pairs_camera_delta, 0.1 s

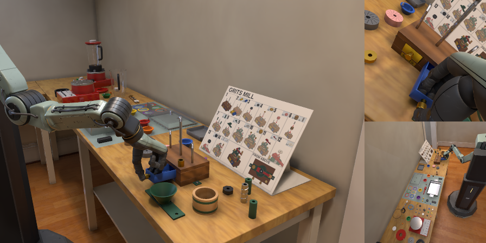R -112 173 1001, -7 95 29, 79 -13 60, 17, tips 20 36 148, 31 72 150, 9 72 149, -14 52 68. Base. Camera 1327, 0 -94 -33

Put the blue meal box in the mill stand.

position x=+1 y=+2 z=+4 rotation rx=+1.0 ry=+1.8 rz=-0.7 grip=-15 thumb thumb_x=+3 thumb_y=+23 thumb_z=-8 index index_x=-2 index_y=-11 index_z=-4 middle middle_x=-1 middle_y=-10 middle_z=-4 ring ring_x=+0 ring_y=+0 ring_z=+0 | base forward=+0 left=+0 turn_left=+0.0
